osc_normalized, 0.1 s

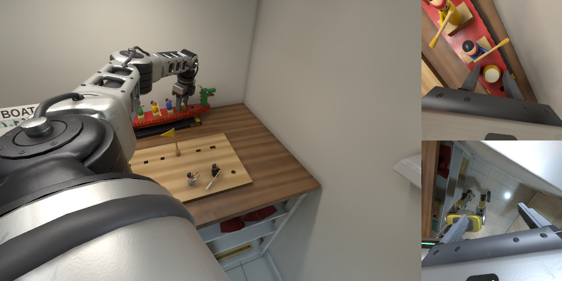R 280 -210 404, 0 0 -100, 30 -95 0, 110. L 409 681 96, -12 23 -97, 88 47 -1, 50. Base. Head 52 42. Camera 92 66 481, 46 59 -66, 78 -62 0

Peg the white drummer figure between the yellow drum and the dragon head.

[0.000, 0.000, 0.000, 0.000, 0.000, 0.000, -1.00, -0.020, -0.051, 0.065, -0.013, 0.028, -0.056, 0.10, 0.000, 0.000, 0.000, 0.000, 0.000]
